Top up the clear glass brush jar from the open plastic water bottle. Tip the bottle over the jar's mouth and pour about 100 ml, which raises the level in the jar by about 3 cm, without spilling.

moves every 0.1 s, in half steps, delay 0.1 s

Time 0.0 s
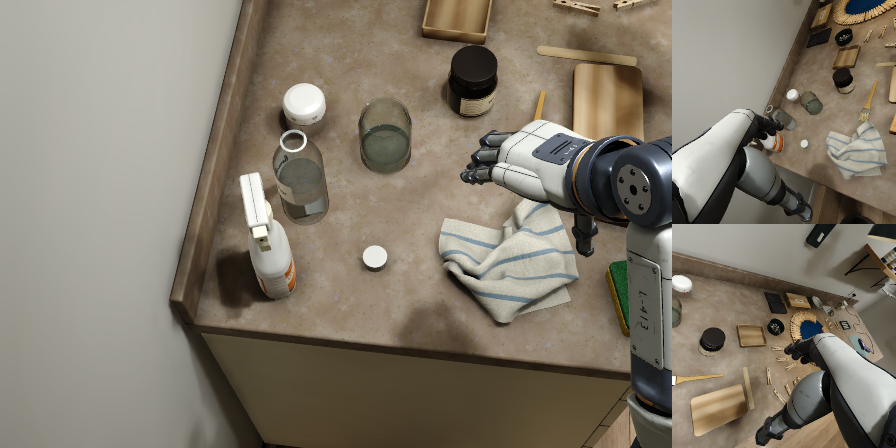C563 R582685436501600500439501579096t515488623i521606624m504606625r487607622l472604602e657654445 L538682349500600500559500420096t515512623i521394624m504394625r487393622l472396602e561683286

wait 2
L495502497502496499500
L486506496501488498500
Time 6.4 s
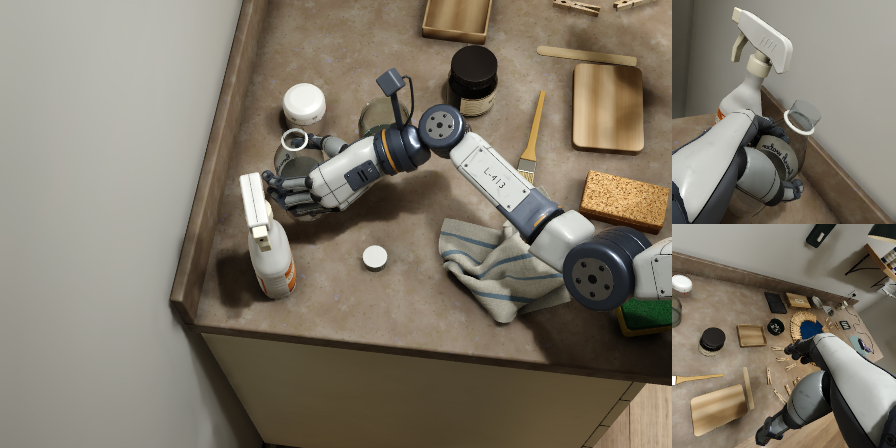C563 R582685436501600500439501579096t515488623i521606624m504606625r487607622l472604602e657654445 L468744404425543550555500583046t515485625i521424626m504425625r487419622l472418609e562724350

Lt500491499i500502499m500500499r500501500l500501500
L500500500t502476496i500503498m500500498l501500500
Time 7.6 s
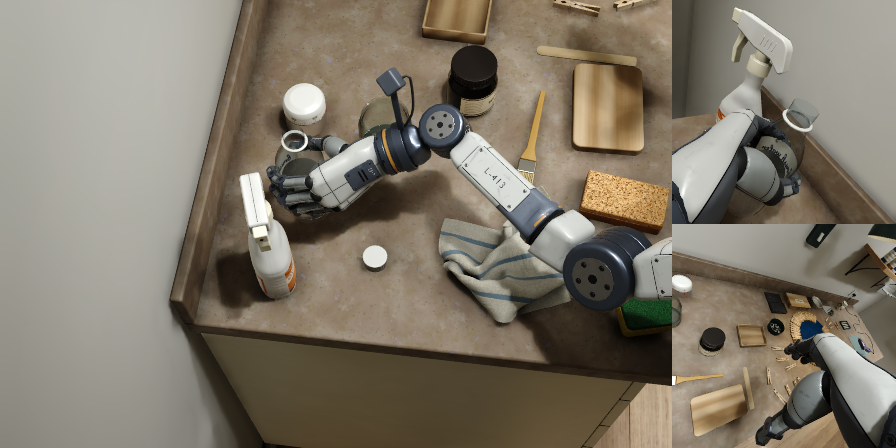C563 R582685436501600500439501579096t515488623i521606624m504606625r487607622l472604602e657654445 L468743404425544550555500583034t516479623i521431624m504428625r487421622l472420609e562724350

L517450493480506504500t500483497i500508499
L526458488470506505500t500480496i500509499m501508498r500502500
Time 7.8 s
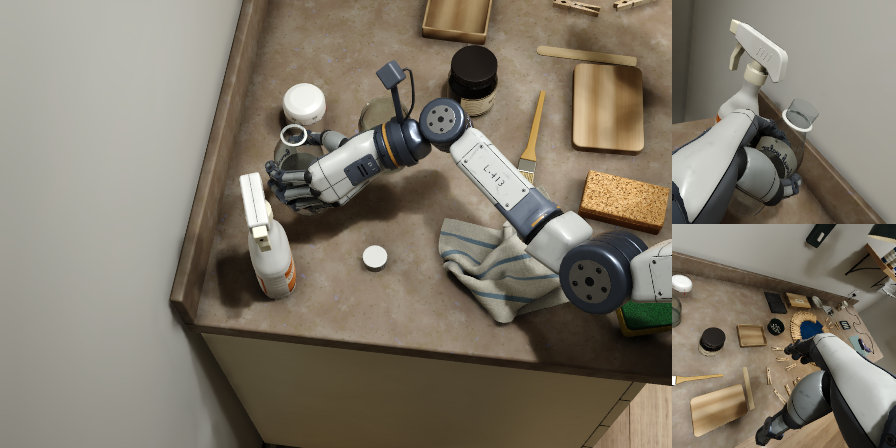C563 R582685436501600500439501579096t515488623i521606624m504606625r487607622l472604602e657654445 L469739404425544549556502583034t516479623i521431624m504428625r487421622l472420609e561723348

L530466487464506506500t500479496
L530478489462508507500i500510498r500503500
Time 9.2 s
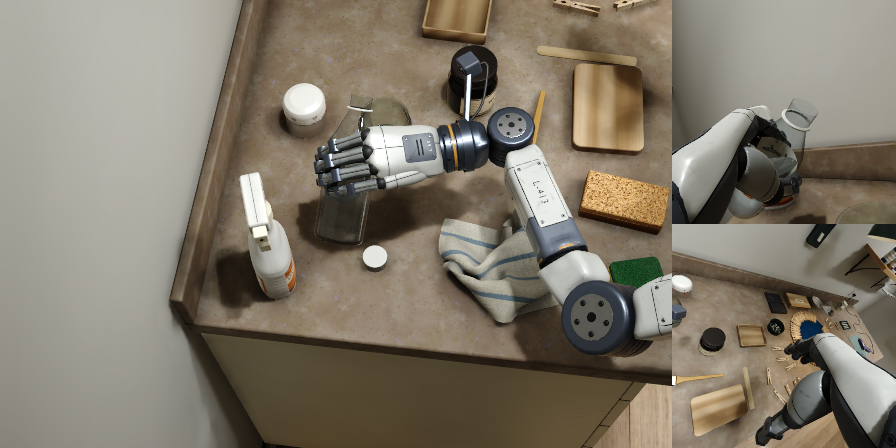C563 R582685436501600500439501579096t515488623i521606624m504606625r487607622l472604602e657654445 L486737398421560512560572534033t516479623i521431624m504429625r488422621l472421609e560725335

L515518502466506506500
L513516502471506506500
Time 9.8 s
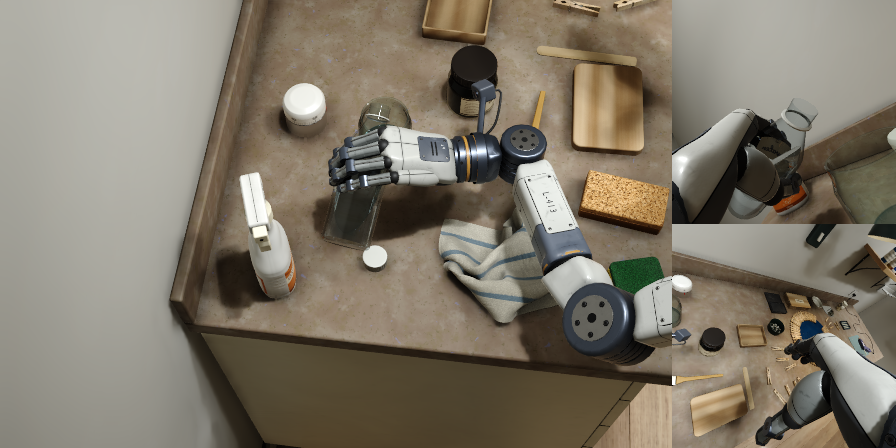C563 R582685436501600500439501579096t515488623i521606624m504606625r487607622l472604602e657654445 L490742398418557499556582508033t517479623i521432624m504429625r488422621l472421609e561726334

hold
L500498500496500501500
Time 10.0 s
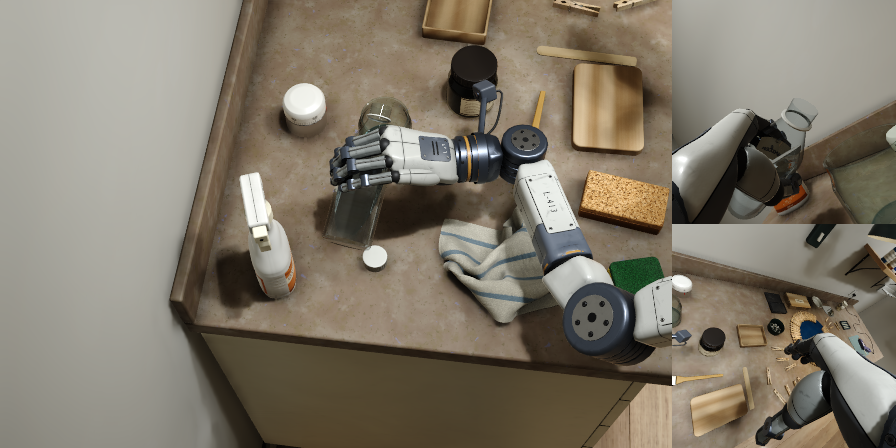C563 R582685436501600500439501579096t515488623i521606624m504606625r487607622l472604602e657654445 L490742398418557499556582508033t517479623i521432624m504429625r488423621l472421609e561726334

L501500502490500503500
L501502504485500504500t497480496i500508498l502503500
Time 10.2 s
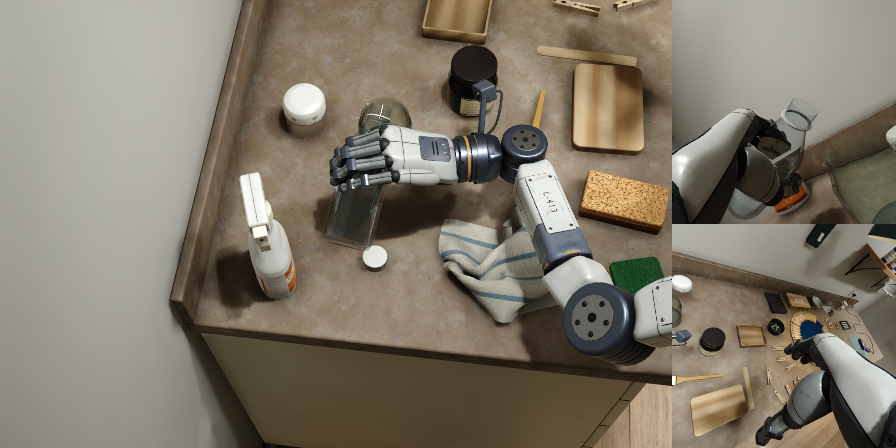C563 R582685436501600500439501579096t515488623i521606624m504606625r487607622l472604602e657654445 L490742398418557499556582508033t517479623i521432624m504429625r488423621l472421609e561726334

L503504503481500506500
L502504501479500506500
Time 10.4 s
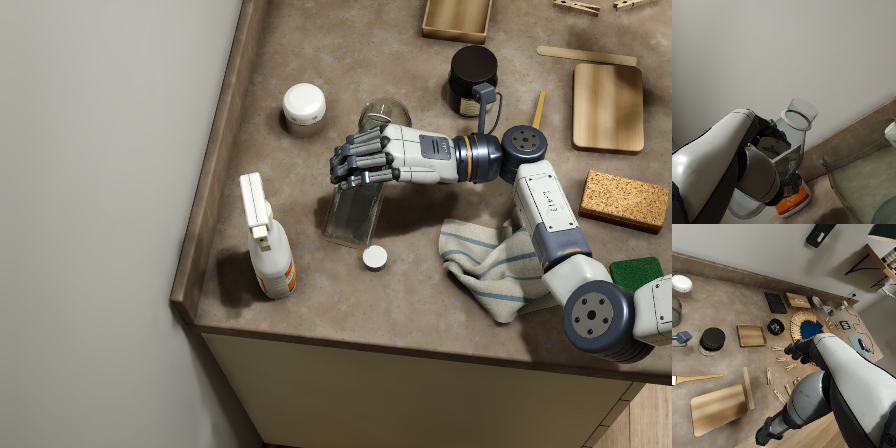C563 R582685436501600500439501579096t515488623i521606624m504606625r487607622l472604602e657654445 L490742399416555496555584503033t516479623i521432624m504429625r488423621l472421609e561726335

L502504501479500506500t501477495i500511498m500508498r500503500l500503501
L501498502483500505500
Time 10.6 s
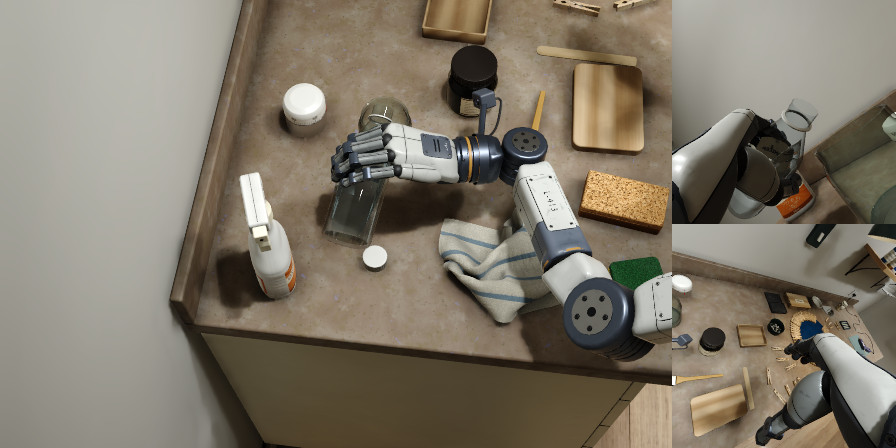C563 R582685436501600500439501579096t515488623i521606624m504606625r487607622l472604602e657654445 L490743399415552491553585496033t516479623i521432624m504429625r488422621l473421609e561726336

L501494502487500504500
L500492500490500503500i500512498l500501500
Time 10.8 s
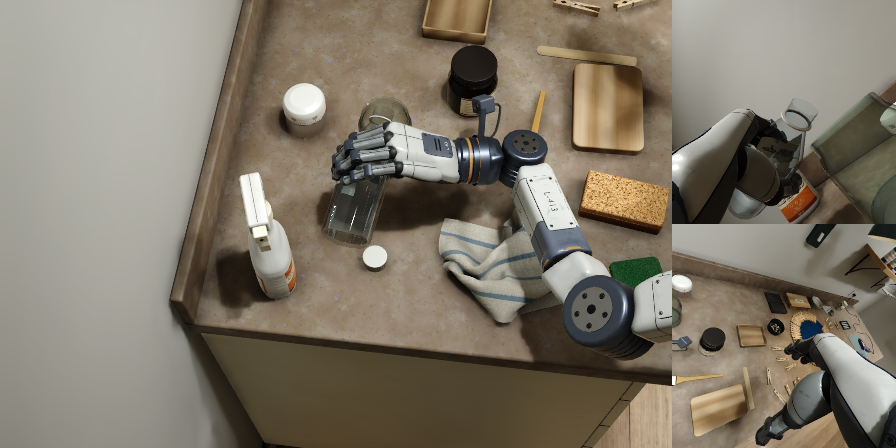C563 R582685436501600500439501579096t515488623i521606624m504606625r487607622l472604602e657654445 L490743399414550488551586491033t517479623i521432624m504429625r488423622l472422609e561726336

L500492500492500502500
L500494500494500500500
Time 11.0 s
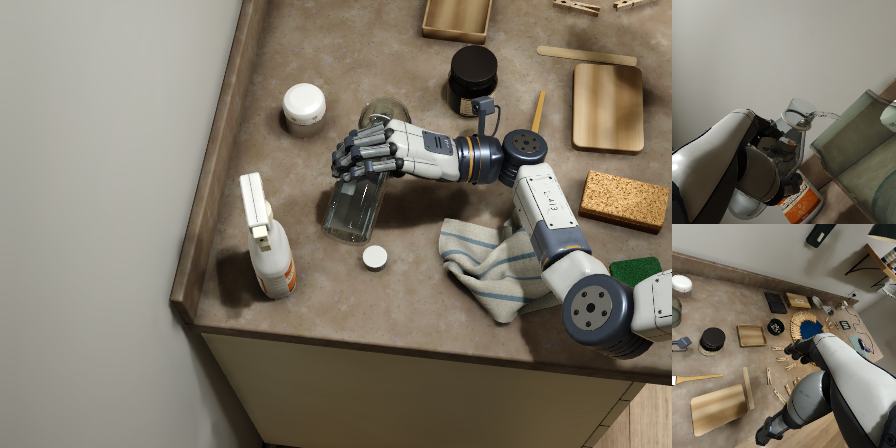C563 R582685436501600500439501579096t515488623i521606624m504606625r487607622l472604602e657654445 L490742399413548486550586488033t517479623i521432624m504430625r488423622l472422610e561726336

L502496499496500499500
L502496499496500501500
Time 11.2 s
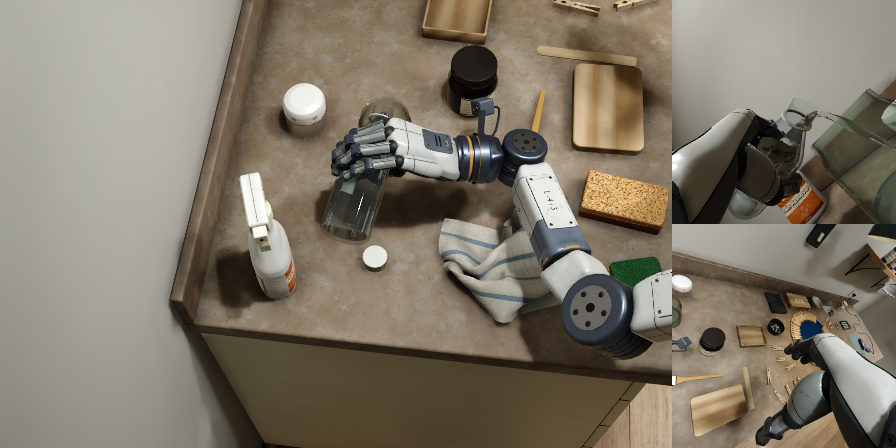C563 R582685436501600500439501579096t515488623i521606624m504606625r487607622l472604602e657654445 L490742399413547485549586486033t517479623i521432625m504430625r488423622l472421609e560725336

hold
hold
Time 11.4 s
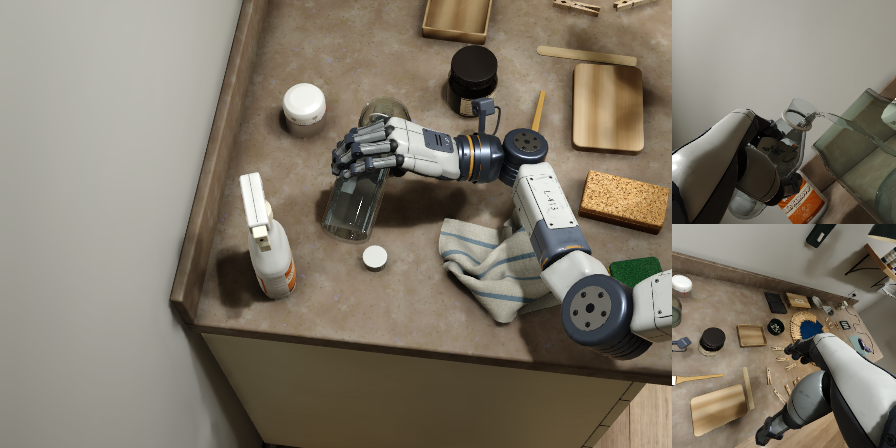C563 R582685436501600500439501579096t515488623i521606624m504606625r487607622l472604602e657654445 L490741399413547485549586485033t517479623i521432625m504430625r488423622l472421609e560725336

L500498500
L500498500498500501500
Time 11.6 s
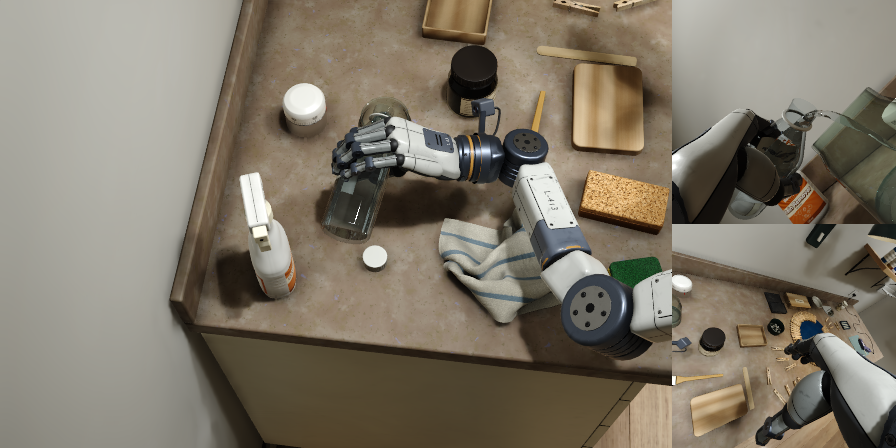C563 R582685436501600500439501579096t515488623i521606624m504606625r487607622l472604602e657654445 L490741399413547484549586484033t517479623i521432625m504430625r488423622l472421609e560725336

hold
L500498500
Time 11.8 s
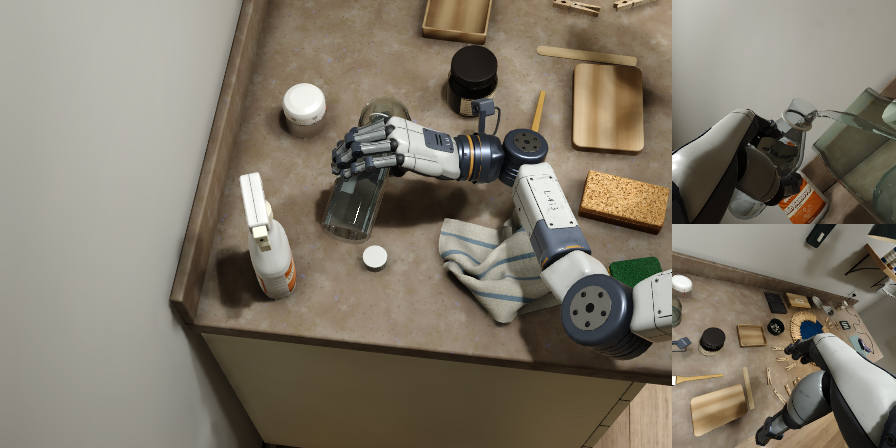C563 R582685436501600500439501579096t515488623i521606624m504606625r487607622l472604602e657654445 L490741399413546484549586484033t517479623i521432625m504430625r488423622l472421609e560725336

L500498500498500501500
hold
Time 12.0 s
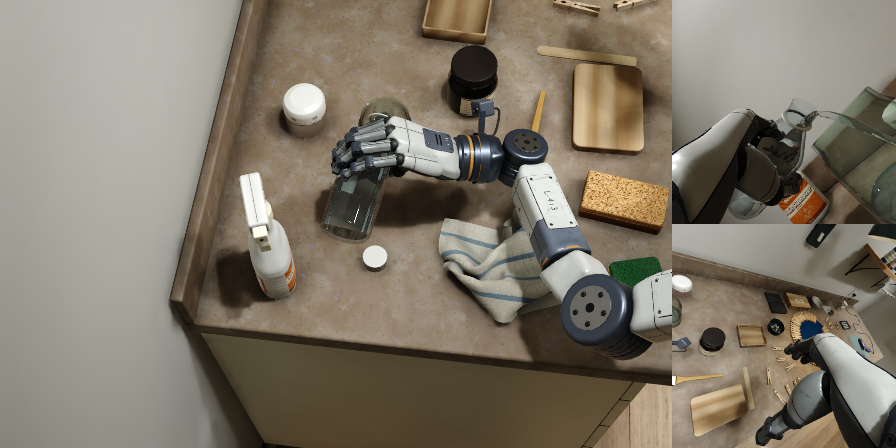C563 R582685436501600500439501579096t515488623i521606624m504606625r487607622l472604602e657654445 L490741399413546484549586484033t517479623i521432625m504430625r488423622l472421609e560725336

hold
hold
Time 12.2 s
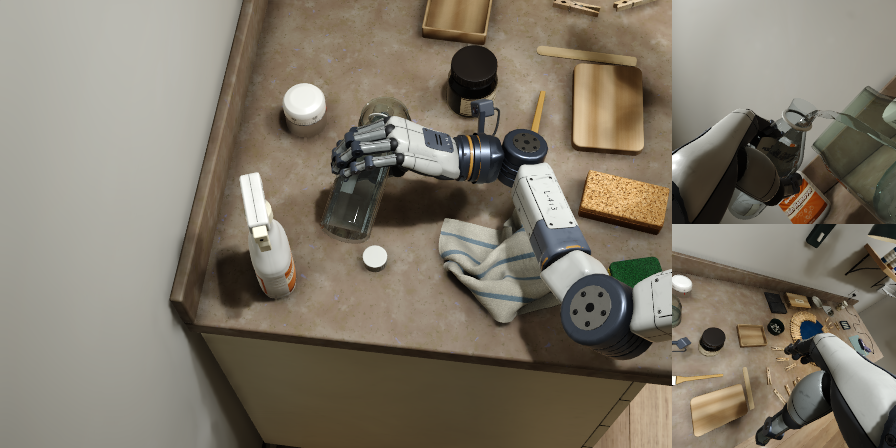C563 R582685436501600500439501579096t515488623i521606624m504606625r487607622l472604602e657654445 L490741398413546484548586483033t517479623i521432625m504430625r488423622l472421609e560725336

hold
L502498499
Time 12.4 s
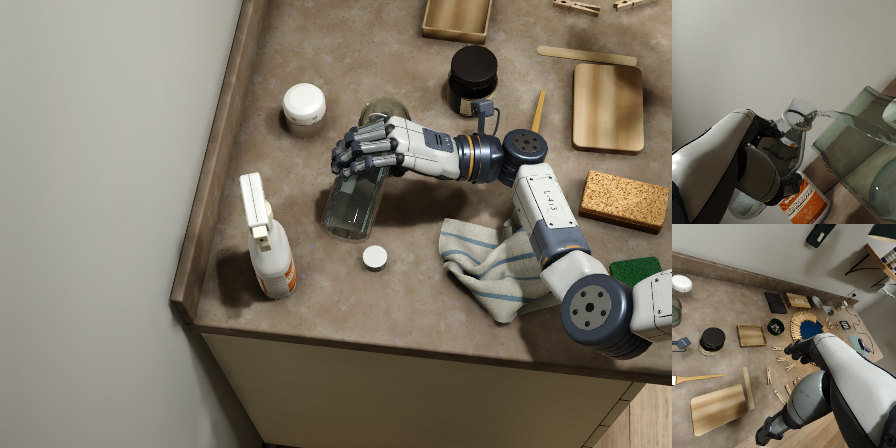C563 R582685436501600500439501579096t515488623i521606624m504606625r487607622l472604602e657654445 L490741399413546484548586483033t517479623i521432625m504430625r488423622l472421609e560725336

L502496499498500499500
L500496500496500499500
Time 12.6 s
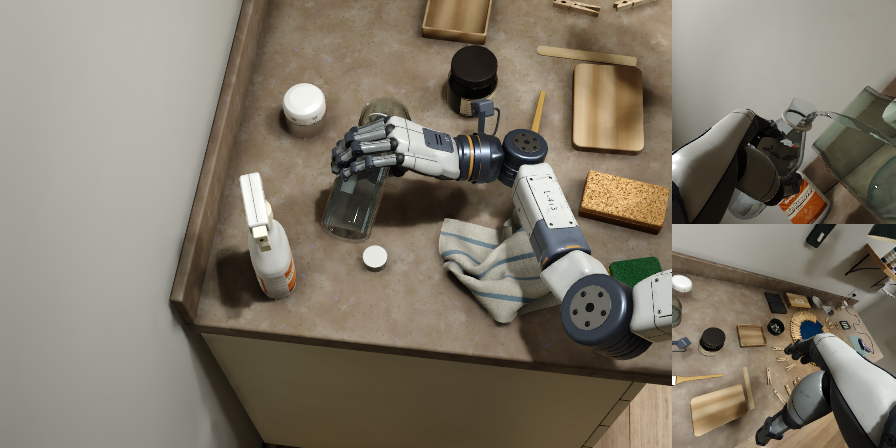C563 R582685436501600500439501579096t515488623i521606624m504606625r487607622l472604602e657654445 L490741399413546484548586483033t517479623i521432625m504430625r488423622l472421609e560725336

hold
L502498499498500501500
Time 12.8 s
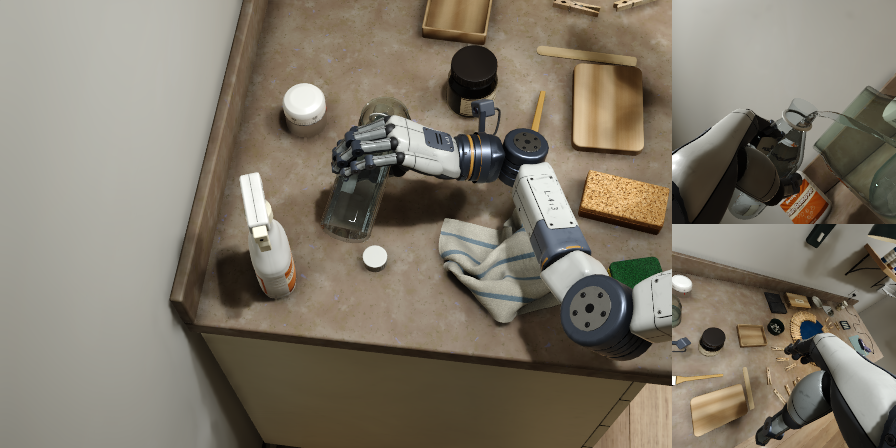C563 R582685436501600500439501579096t515488623i521606624m504606625r487607622l472604602e657654445 L490741398413546483549586482033t517479623i521432625m504430625r488423622l472421609e560725336

hold
L502498499498500501500
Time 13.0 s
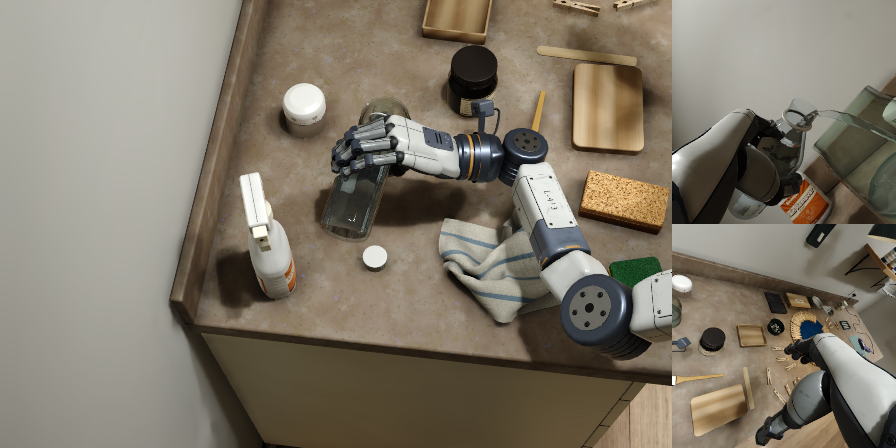C563 R582685436501600500439501579096t515488623i521606624m504606625r487607622l472604602e657654445 L490741398413546483548586482033t517479623i521432625m504430625r488423622l472421609e560725336

L501498502
hold
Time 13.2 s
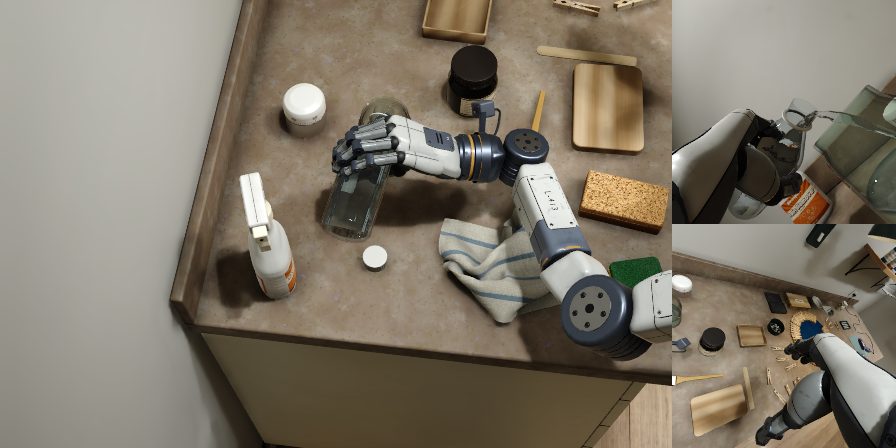C563 R582685436501600500439501579096t515488623i521606624m504606625r487607622l472604602e657654445 L491740398413545483548586481033t517479623i521432625m504430625r488423622l472421609e560725336

L501498502498500501500
hold
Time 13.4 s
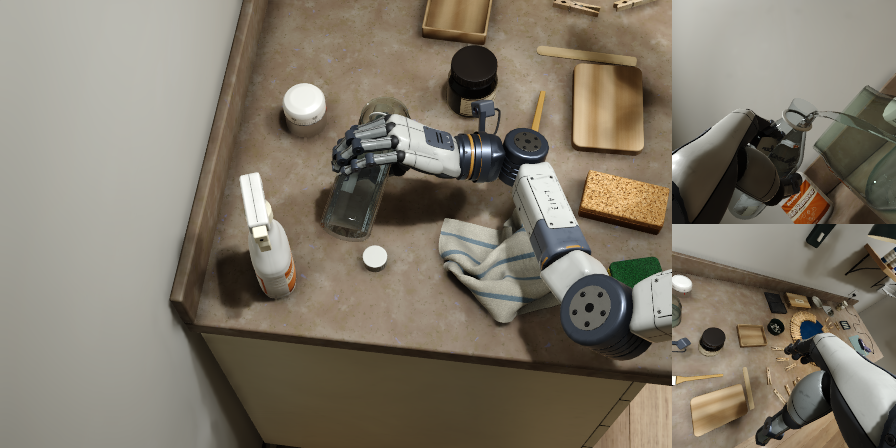C563 R582685436501600500439501579096t515488623i521606624m504606625r487607622l472604602e657654445 L491740399412545483548586481033t517479623i521432625m504430625r488423622l472421609e560725336

hold
hold
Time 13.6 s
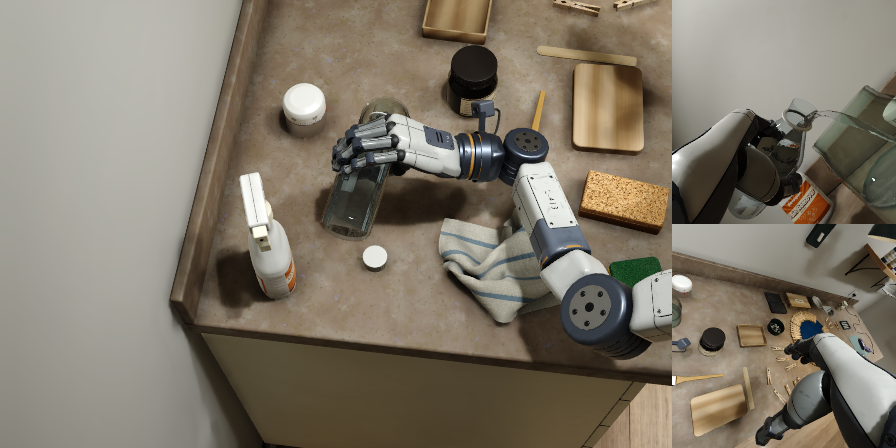C563 R582685436501600500439501579096t515488623i521606624m504606625r487607622l472604602e657654445 L490740399412545482548586480033t517479623i521432625m504430625r488423622l472421609e560725336

hold
L502498499498500501500
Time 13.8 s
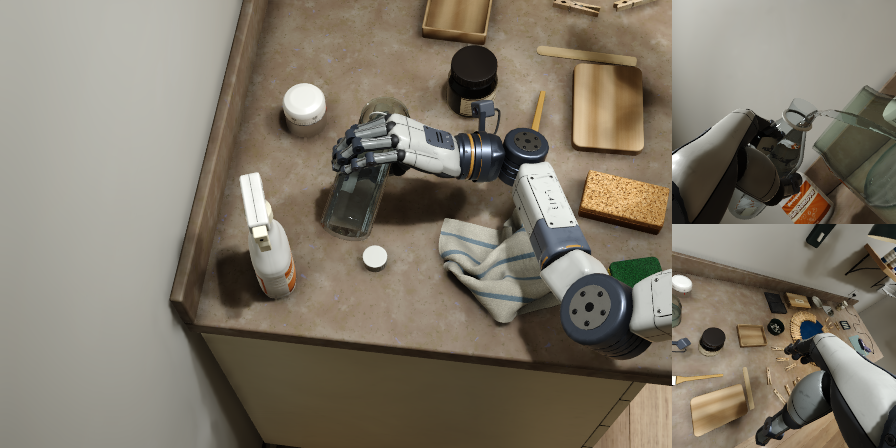C563 R582685436501600500439501579096t515488623i521606624m504606625r487607622l472604602e657654445 L490740399412545482548586480033t517479623i521432625m504430625r488423622l472421609e560725336

hold
hold
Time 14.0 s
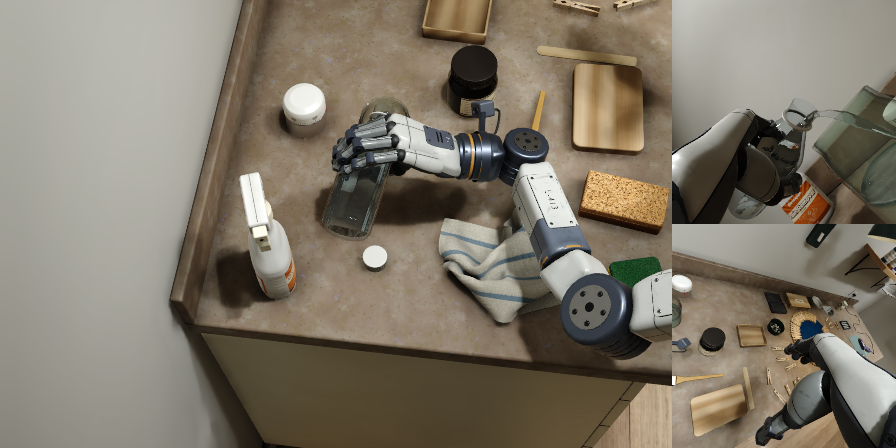C563 R582685436501600500439501579096t515488623i521606624m504606625r487607622l472604602e657654445 L491740399412545482548586480033t517479623i521432625m504430625r488423622l472421609e560725336

hold
hold
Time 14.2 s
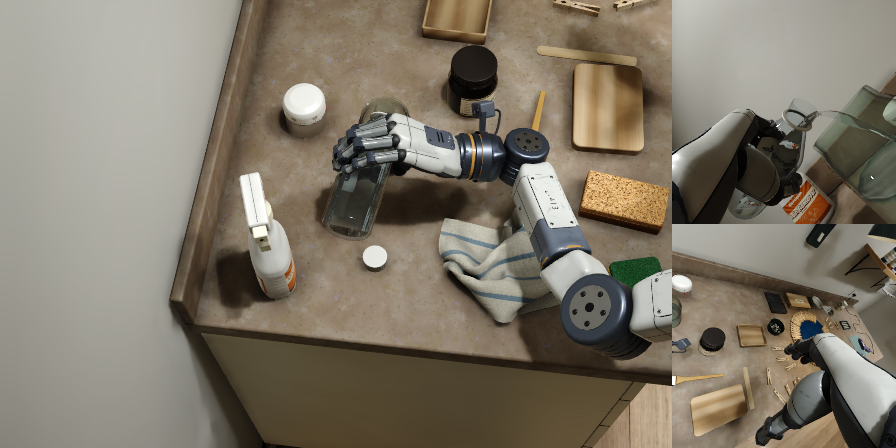C563 R582685436501600500439501579096t515488623i521606624m504606625r487607622l472604602e657654445 L491740399412544482547586480033t517479623i521432625m504430625r488423622l472421609e560725336

L500498500
hold
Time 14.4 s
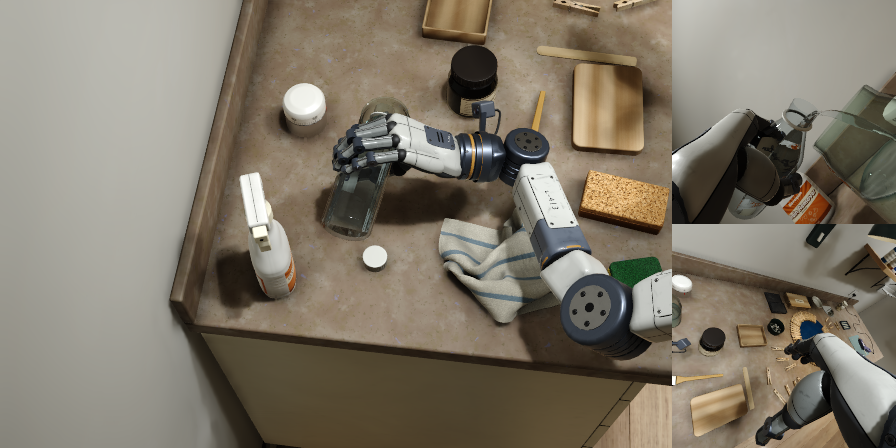C563 R582685436501600500439501579096t515488623i521606624m504606625r487607622l472604602e657654445 L491740399412544482547586480033t517479623i521432625m504430625r488423622l472421609e560725336

hold
L498498499498500501500
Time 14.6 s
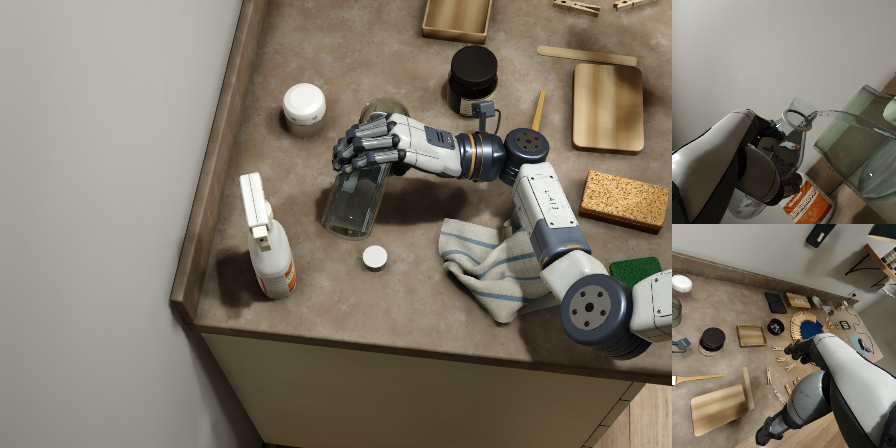C563 R582685436501600500439501579096t515488623i521606624m504606625r487607622l472604602e657654445 L491740399412544482547586480033t517479623i521432625m504430625r488423622l472421609e560725336

hold
hold
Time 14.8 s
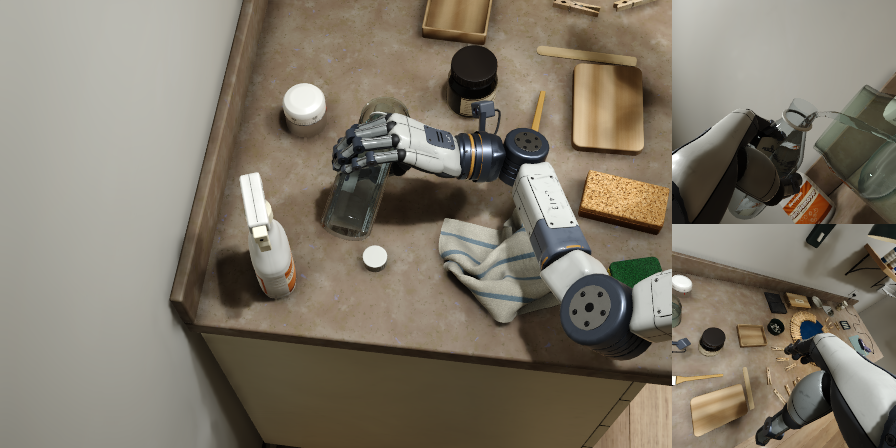C563 R582685436501600500439501579096t515488623i521606624m504606625r487607622l472604602e657654445 L490740398412544482547586479033t517479623i521432625m504430625r488423622l472421609e560725336

hold
hold
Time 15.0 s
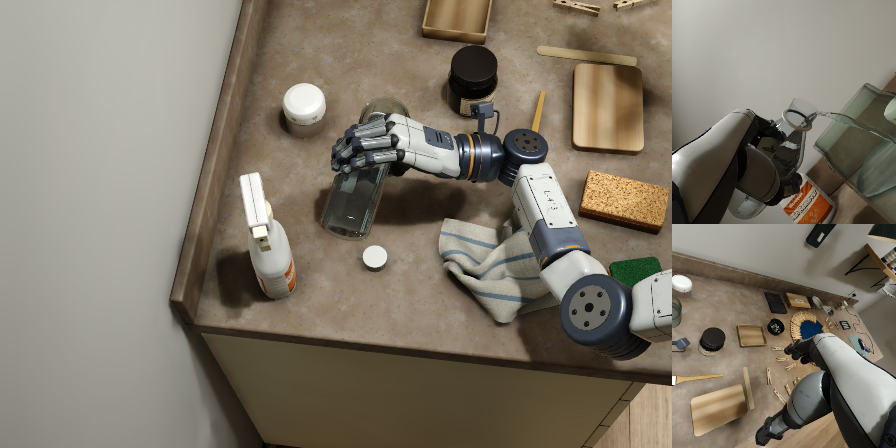C563 R582685436501600500439501579096t515488623i521606624m504606625r487607622l472604602e657654445 L490740398412544482547586479033t517479623i521432625m504430625r488423622l472421609e560725336

hold
hold
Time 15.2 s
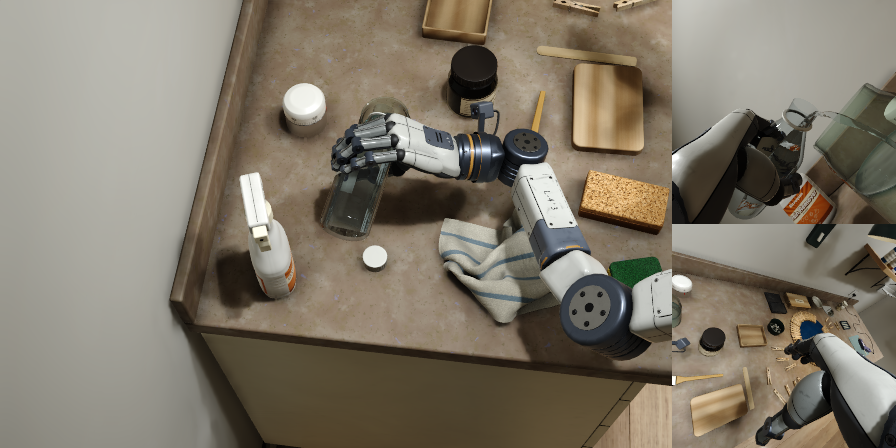C563 R582685436501600500439501579096t515488623i521606624m504606625r487607622l472604602e657654445 L490740398412544482547586479033t517479623i521432625m504430625r488423622l472421609e560725336

hold
hold
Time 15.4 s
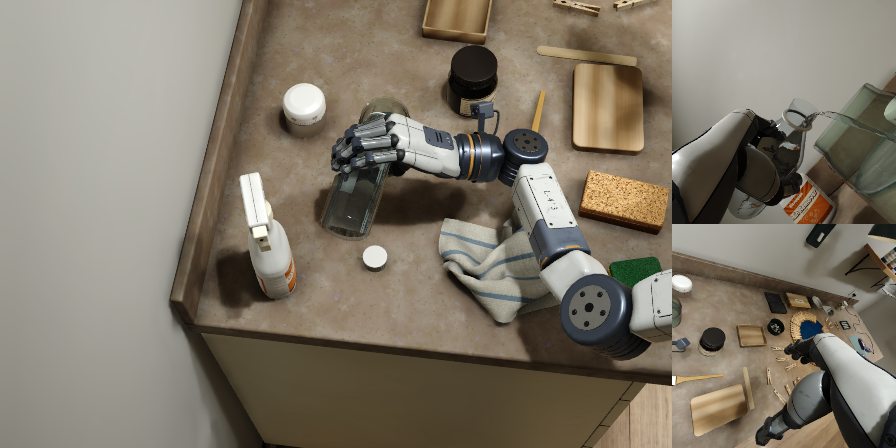C563 R582685436501600500439501579096t515488623i521606624m504606625r487607622l472604602e657654445 L490740398412544482547586479033t517479623i521432625m504430625r488423622l472421609e560725336

hold
hold
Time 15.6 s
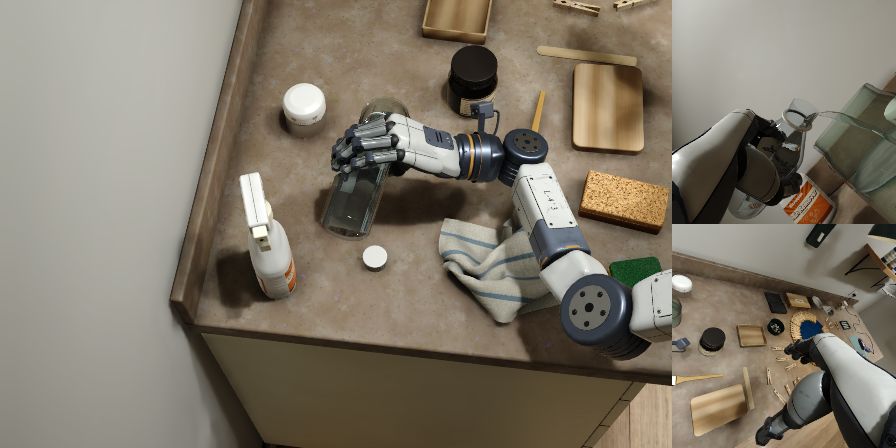C563 R582685436501600500439501579096t515488623i521606624m504606625r487607622l472604602e657654445 L490740398412544482547586479033t517479623i521432625m504430625r488423622l472421609e560725336

hold
hold
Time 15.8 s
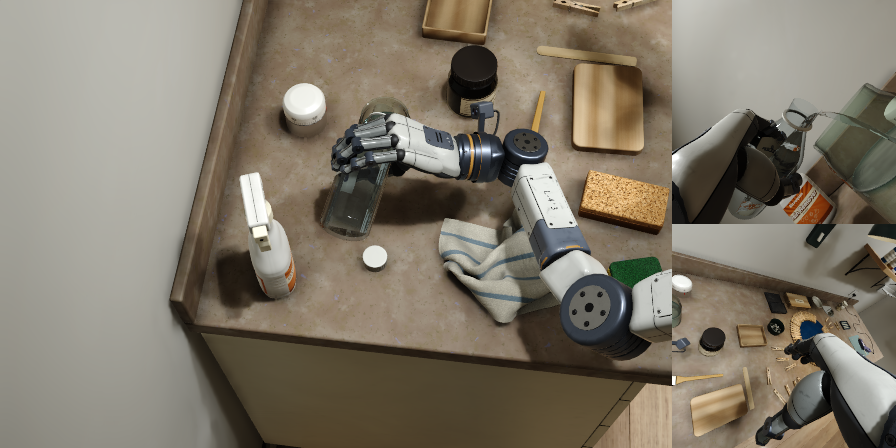C563 R582685436501600500439501579096t515488623i521606624m504606625r487607622l472604602e657654445 L490740398412544482547586479033t517479623i521432625m504430625r488423622l472421609e560725336

hold
hold
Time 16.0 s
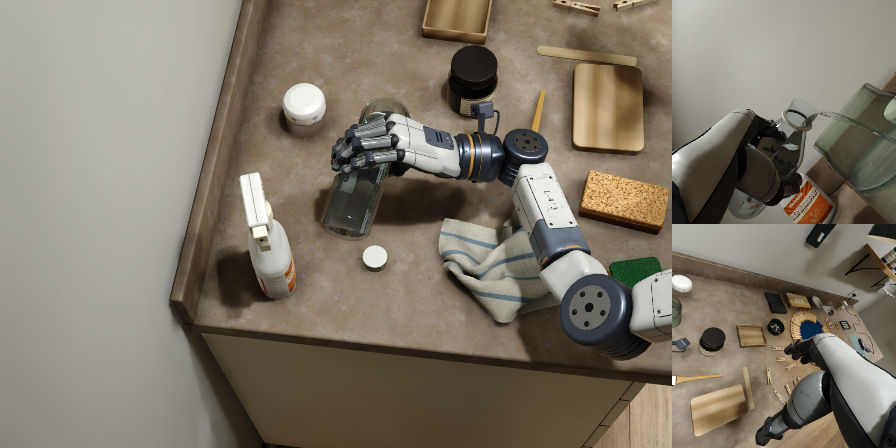C563 R582685436501600500439501579096t515488623i521606624m504606625r487607622l472604602e657654445 L490740398412544482547586479033t517479623i521432625m504430625r488423622l472421609e560725336

L500502500503500497500
L500506500509500495500
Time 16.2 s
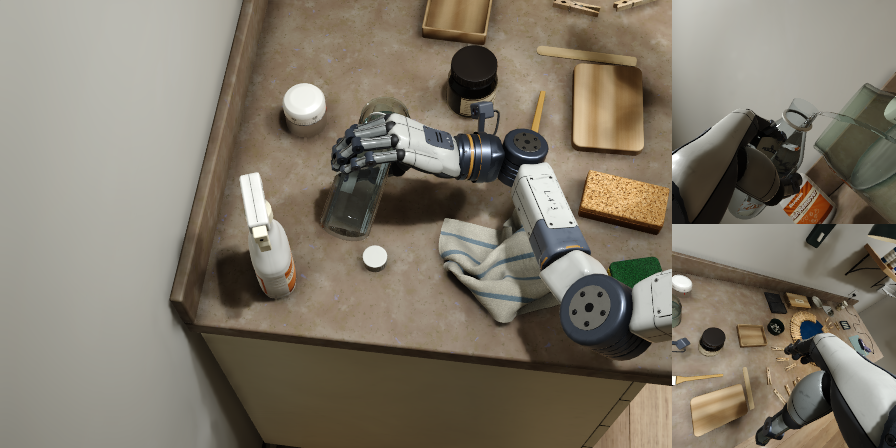C563 R582685436501600500439501579096t515488623i521606624m504606625r487607622l472604602e657654445 L490740398412544482547586479033t517479623i521432625m504430625r488423622l472421609e560725336

L502512499515500496500
L502514499519500494500
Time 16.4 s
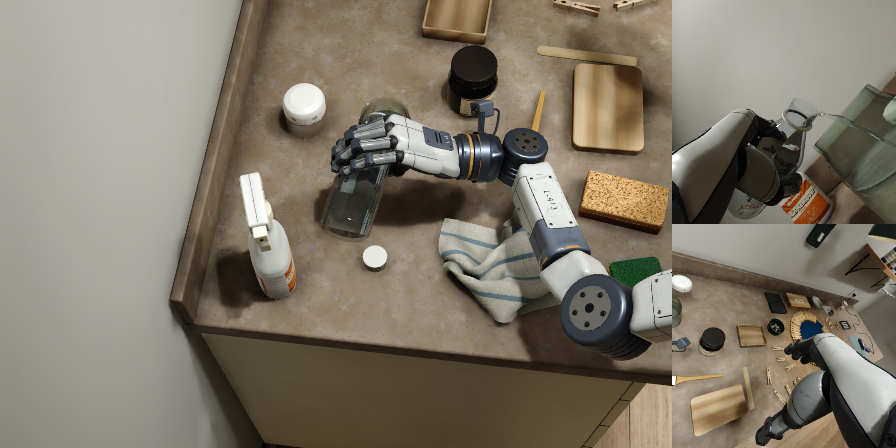C563 R582685436501600500439501579096t515488623i521606624m504606625r487607622l472604602e657654445 L490741398413546483549585482033t517479623i521432625m504430625r488423622l472421609e560725336

L500510500523500493500
L501506502525500493500
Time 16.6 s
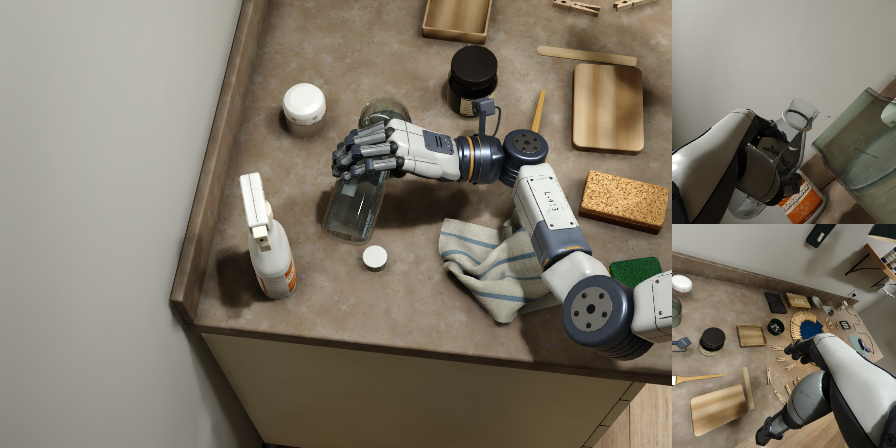C563 R582685436501600500439501579096t515488623i521606624m504606625r487607622l472604602e657654445 L490742398414549486550586488033t517479623i521432625m504430625r488423622l472421609e561726336

L501502504523500493500
L501500504521500492500
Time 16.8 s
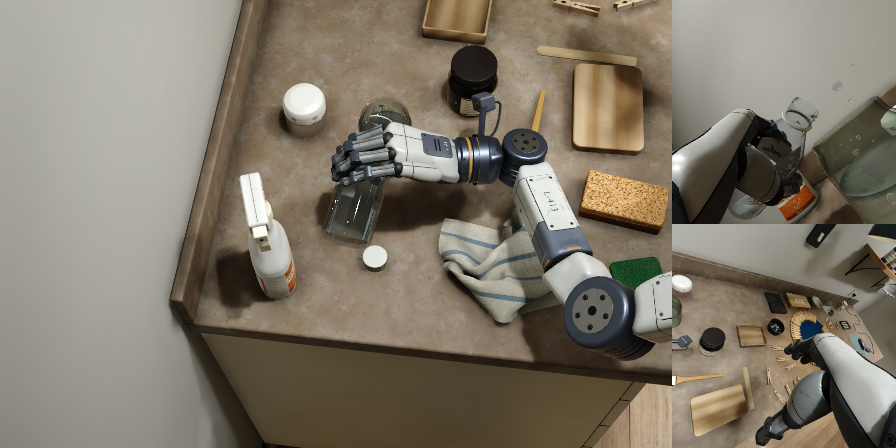C563 R582685436501600500439501579096t515488623i521606624m504606625r487607622l472604602e657654445 L490743399415552491553585496033t517479623i521432625m504430625r488423622l472421609e561726336

L501500502515500494500
L502498501508500498500
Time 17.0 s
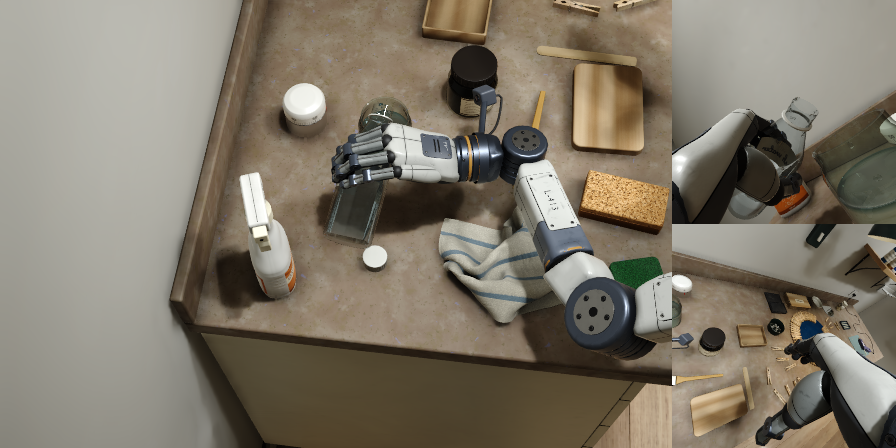C563 R582685436501600500439501579096t515488623i521606624m504606625r487607622l472604602e657654445 L491743399416554494554584501033t517479623i521432625m504430625r488423622l472421609e562727336

hold
L500498500
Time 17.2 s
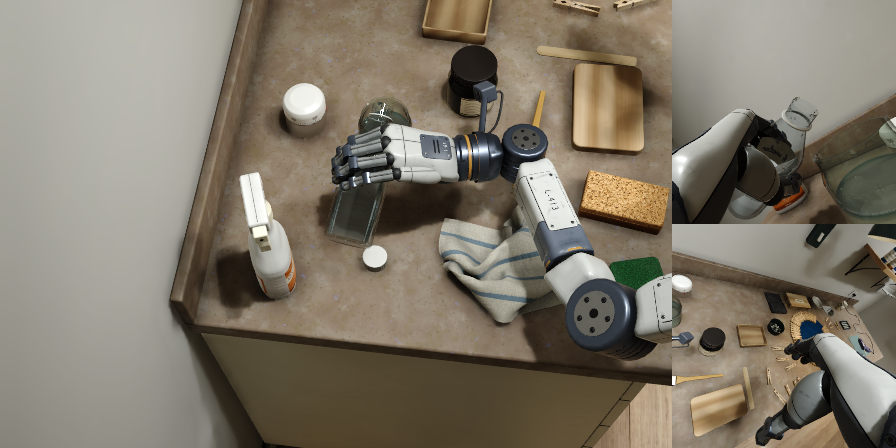C563 R582685436501600500439501579096t515488623i521606624m504606625r487607622l472604602e657654445 L491744400418556498556582506033t517479623i521432625m504430625r488423622l472421609e562727336

L499500498500500500500
hold
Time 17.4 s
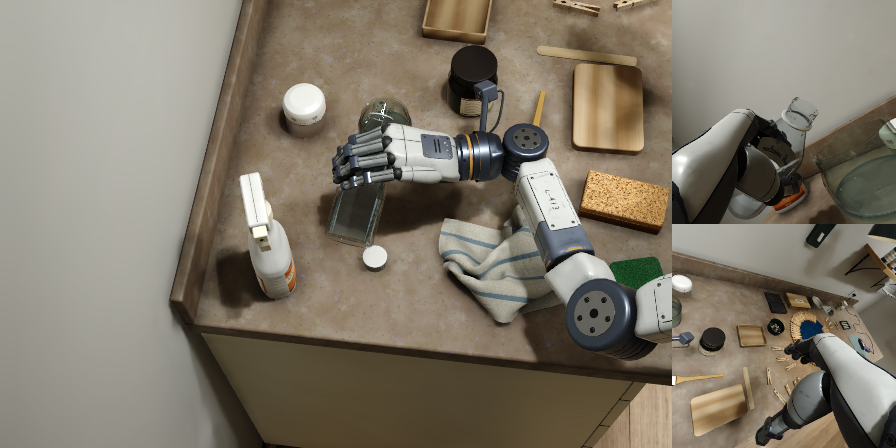C563 R582685436501600500439501579096t515488623i521606624m504606625r487607622l472604602e657654445 L491743400417556498556583506033t517479623i521432625m504430625r488423622l472421609e562727336

L500498500
hold
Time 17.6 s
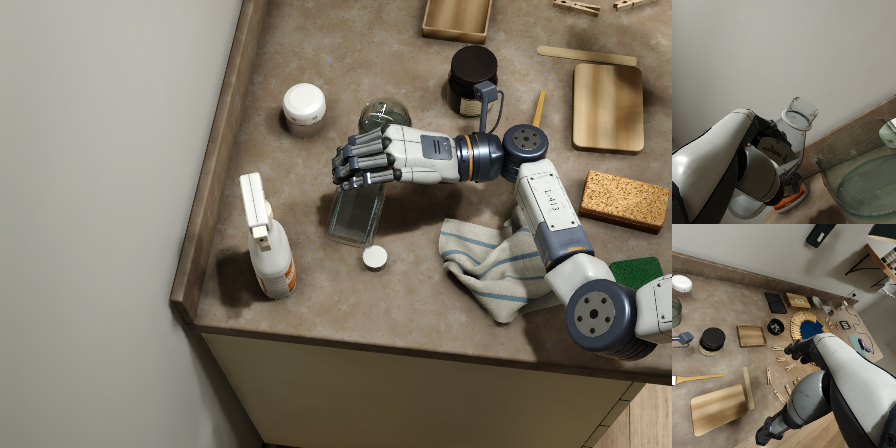C563 R582685436501600500439501579096t515488623i521606624m504606625r487607622l472604602e657654445 L491744399417556498556582506033t517479623i521432625m504430625r488423622l472421609e562727336

L498498501504498499500
L495496497510498499500e496494501
